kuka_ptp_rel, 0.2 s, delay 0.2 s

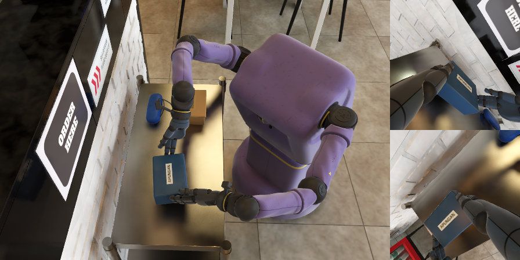R joints 151 15 -108 69 -65 61 -2, 766 -28 963, 65 70 -31, -6 -36 -93, 27, tips 52 88 63, 26 131 83, 7 131 83. L joints 106 21 -45 54 110 -71 56, 764 75 921, -38 -92 -12, -85 30 44, 28, tips 51 -88 63, 26 -132 81, 7 -132 81. Torso joints 45. Camera 1171 525 1898, -43 -47 -77, -73 68 -1

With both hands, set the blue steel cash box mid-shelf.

R: PTP_REL {A1 3.19, A2 5.41, A3 -1.46, A4 9.46, A5 -2.09, A6 -1.26, A7 5.61}
R: GRIP(11.6)
L: PTP_REL {A1 -0.76, A2 -0.25, A3 -0.68, A4 4.72, A5 -0.72, A6 0.95, A7 3.65}
L: GRIP(12.1)
L: SET_index({index_x 0.0, index_y 1.0, index_z 1.0})
L: SET_middle({middle_x 0.0, middle_y 1.0, middle_z 1.0})
